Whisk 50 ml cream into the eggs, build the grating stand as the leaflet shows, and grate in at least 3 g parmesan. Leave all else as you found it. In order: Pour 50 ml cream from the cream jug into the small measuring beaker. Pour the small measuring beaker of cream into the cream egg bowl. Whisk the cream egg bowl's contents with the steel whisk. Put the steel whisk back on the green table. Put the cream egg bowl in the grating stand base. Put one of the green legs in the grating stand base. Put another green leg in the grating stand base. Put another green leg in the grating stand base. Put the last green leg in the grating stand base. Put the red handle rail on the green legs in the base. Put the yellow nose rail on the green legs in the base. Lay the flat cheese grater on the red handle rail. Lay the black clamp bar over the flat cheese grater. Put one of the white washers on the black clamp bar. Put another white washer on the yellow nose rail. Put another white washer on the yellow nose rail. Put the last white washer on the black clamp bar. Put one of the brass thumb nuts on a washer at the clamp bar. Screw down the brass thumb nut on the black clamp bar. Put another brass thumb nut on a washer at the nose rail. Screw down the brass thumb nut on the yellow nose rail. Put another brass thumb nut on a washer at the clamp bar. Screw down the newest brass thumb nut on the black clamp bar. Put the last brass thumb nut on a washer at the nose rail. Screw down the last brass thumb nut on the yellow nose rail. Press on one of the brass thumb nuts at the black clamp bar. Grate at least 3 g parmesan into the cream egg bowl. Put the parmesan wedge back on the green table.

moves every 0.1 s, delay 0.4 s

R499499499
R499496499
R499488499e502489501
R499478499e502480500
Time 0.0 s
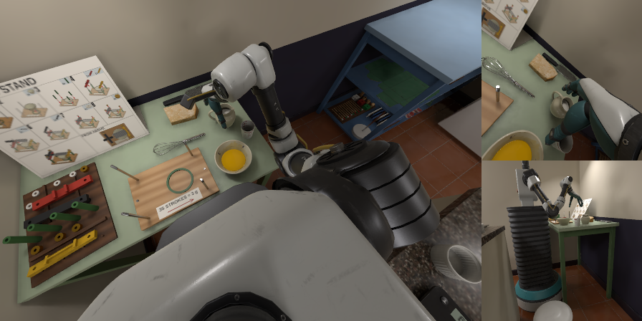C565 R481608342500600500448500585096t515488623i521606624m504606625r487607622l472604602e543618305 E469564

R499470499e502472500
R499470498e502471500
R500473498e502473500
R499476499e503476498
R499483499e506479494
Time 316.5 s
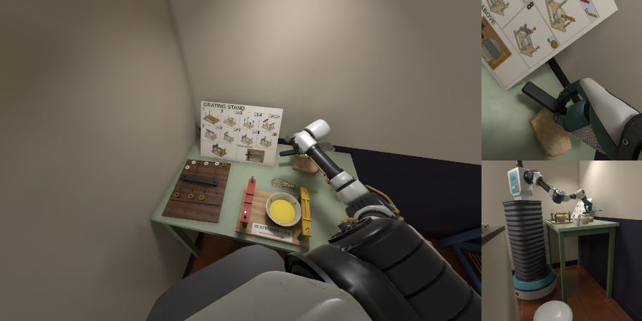C549 R573646393516599498488504599020t517530624i523566625m508564625r490543556l478542551e589607293 E474549

B493509500
B485520500
B478530500
B472537500
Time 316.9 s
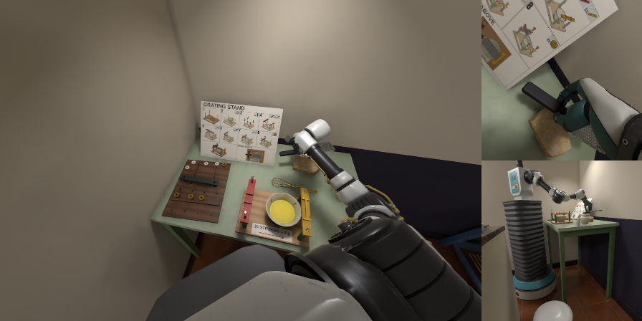C549 R573646393516599498488504599020t517530624i523566625m508564625r490543556l478542551e589607292 E474549

B468542499
B466544499
B468542499
B472537500
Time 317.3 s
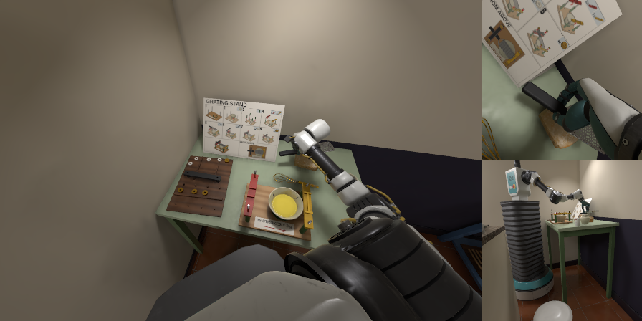C549 R572646392516599498488504599020t517530624i523566625m508564625r490543556l478542551e589606291 E474549

B477530500
B485520500
B492510500
hold
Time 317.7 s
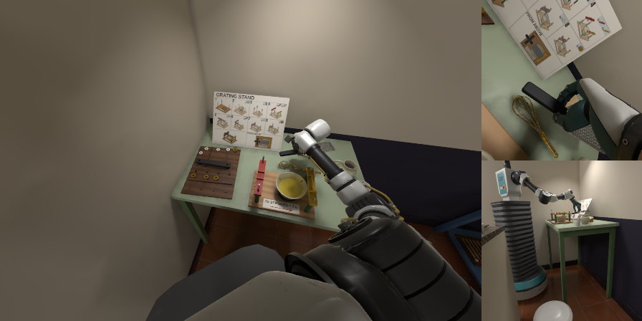C549 R573645394516599498488504599020t517530624i523566625m508564625r490543556l478542551e589607294 E474549

hold
Rt501534485i499484495
hold
hold
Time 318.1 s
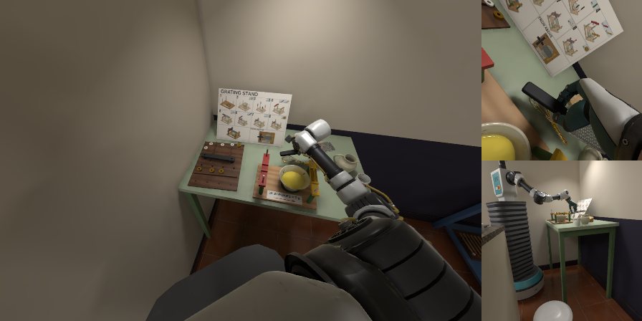C549 R574645394516599498488504599020t517530624i523566625m508564625r490543556l478542551e589607295 E474549

hold
Rt503534485i497485495m496478489
hold
hold
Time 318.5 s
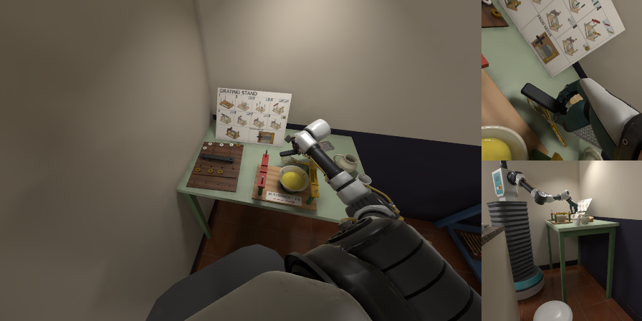C549 R572646393516599498488504599020t516530624i525566625m509564625r490543556l478542551e588606292 E474549

Ri499484494m504483491
R499498499
R495493495501499501500
R484481486502495504500t499534484i497484495m501482491
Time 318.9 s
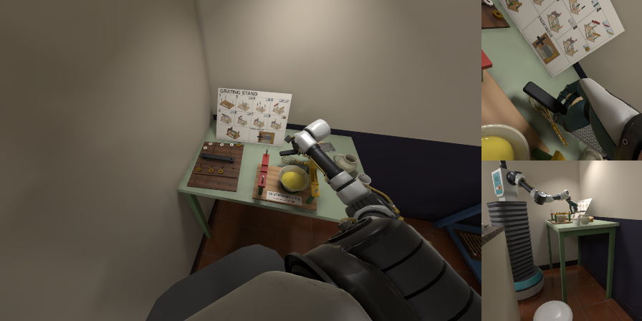C549 R573646393516599498488504599020t516530624i523566625m500562625r490543556l478542551e589607293 E474549

R473470477502493507500
R464469469501495507500
R460474466500500505500
R457480464500506503500
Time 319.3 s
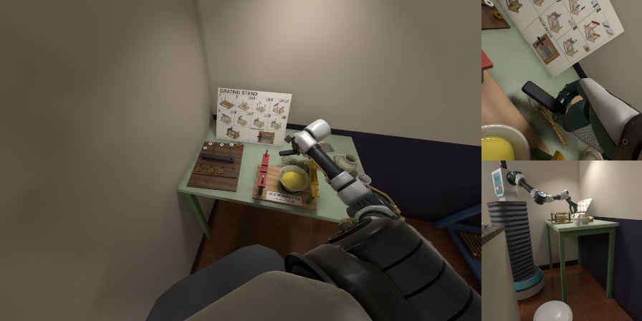C549 R572645392515599499487503599020t518530624i525566624m505563625r490543556l478542551e589606292 E474549

R456485465500511502500
R458491467500515502500
R460495470500517501500
R463500472499518500500
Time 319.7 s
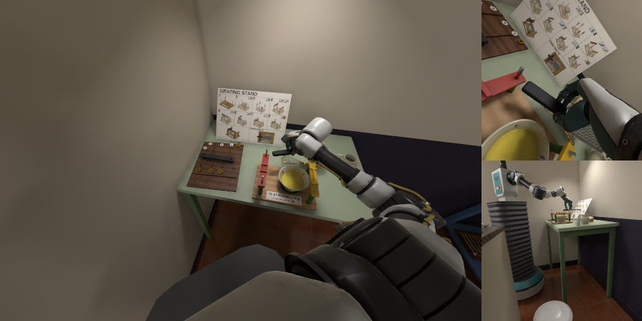C549 R559635382507600501483500599020t517530624i524566625m505564625r490543556l478542551e600597289 E474549

R465505473499517499500
R472512478499515499500
R481515485499511499500
R490512492499506500500
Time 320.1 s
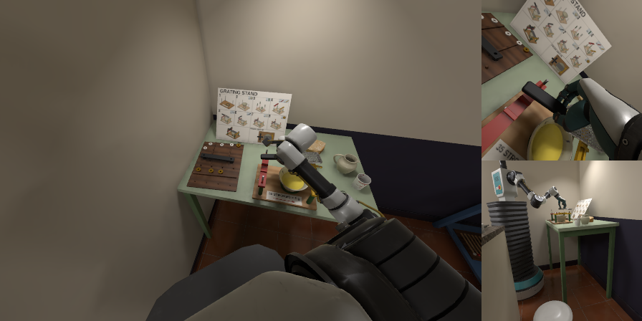C549 R544632370505600501502499600020t516530624i524566625m505564625r490543556l478542551e586614285 E474549

R496504497500502500500t499534485m500480490
hold
hold
hold
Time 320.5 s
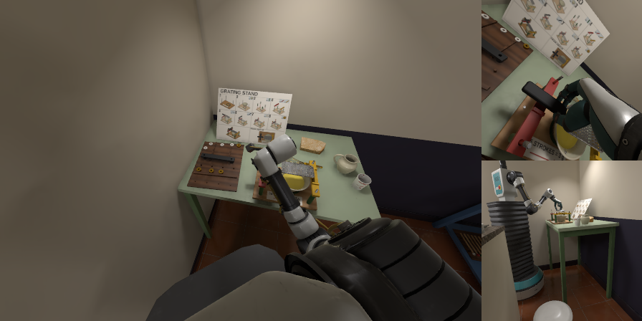C549 R536637363505600499519500598020t516530624i524566625m505564625r490543556l478542551e557631278 E474549

hold
hold
R499500501
R499500501
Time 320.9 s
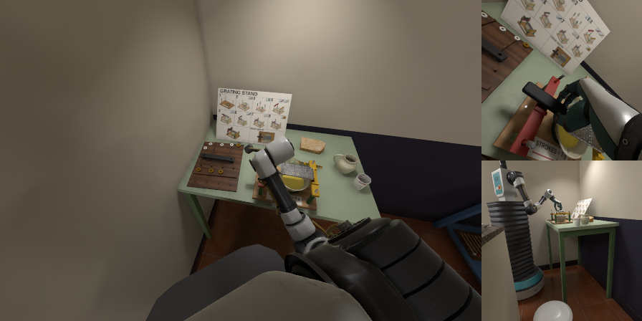C549 R535637362505600499520500598020t515530624i524566625m503563625r490543556l478542551e554632277 E474549

hold
hold
hold
R499499499t499534485i498483494
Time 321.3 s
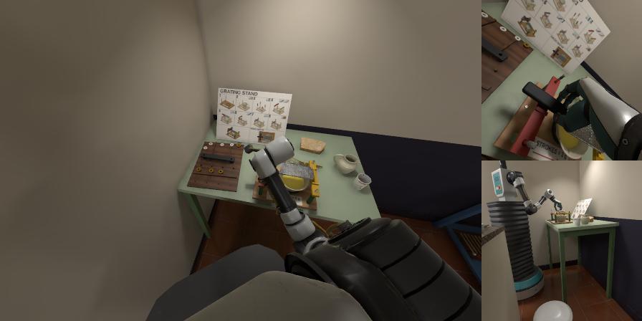C549 R535638363505600499520500598020t515530624i524566625m503563625r490543556l478542551e554632277 E474549

R499502499500501499500
R500504498
R499505498
R500505499
